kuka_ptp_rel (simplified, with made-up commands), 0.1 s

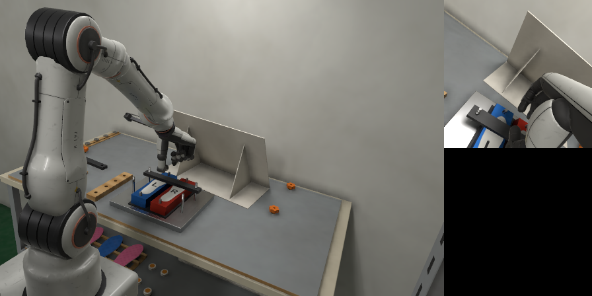R joints -7 2 125 -22 19 19, 594 71 117, 1 1 -100, 100 -2 1, 18, tips 24 39 154, 24 94 156, 9 62 105, -14 57 94, -31 55 84. Torso joints 501. Base. Camera -344 -496 683, 85 34 -39, 42 -90 11

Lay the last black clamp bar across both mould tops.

PTP_REL {A1 -0.33, A2 -0.03, A3 -0.30, A4 -1.51, A5 0.64, A6 1.40}
GRIP(17.9)
